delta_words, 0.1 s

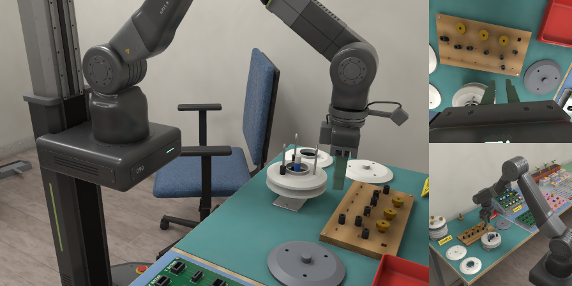R 244 374 700, 0 100 1, -29 0 -96, 22. Base. Camera 480, 0 39 92, 100 0 0

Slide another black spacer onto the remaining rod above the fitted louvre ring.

R right 13 down 39 near 13 tipaway 0 B500500500
